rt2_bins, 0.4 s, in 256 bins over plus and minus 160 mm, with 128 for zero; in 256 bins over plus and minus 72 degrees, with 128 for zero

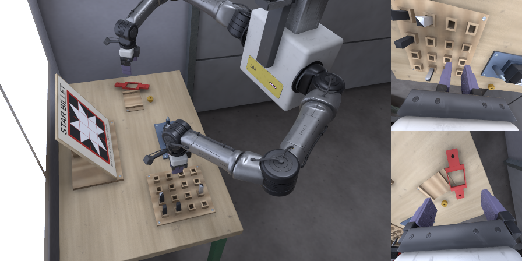R 465 -452 139, 0 0 -100, -60 -80 0, 94. L 535 119 108, 0 0 -100, -25 -97 0, 23. Camera 862 683 1034, -38 -55 -75, -86 51 7

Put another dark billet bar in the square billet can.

0 128 128 128 128 128 128 0 159 200 123 128 128 128 192
